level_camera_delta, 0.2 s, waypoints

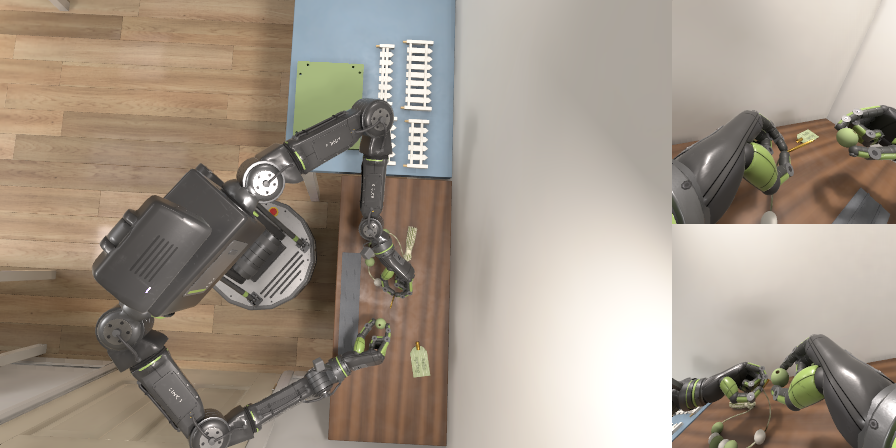R 124 1114 -160, 41 34 85, 88 -39 -27, 14, tips 15 26 124, 15 66 126, 7 44 64, -10 42 58, -22 41 52. L 174 1164 -84, -10 55 -83, -94 23 27, 0, tips 18 -38 107, 19 -52 108, 7 -45 63, -10 -43 56, -22 -41 51. Base. Camera 1263, 0 99 11, 100 0 0

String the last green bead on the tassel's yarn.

R501492506517499498486t501509498i501491498m500500500r500500500l501499500 L500500500t501495497i501504497m500500500r500500500l501500501 B500500500
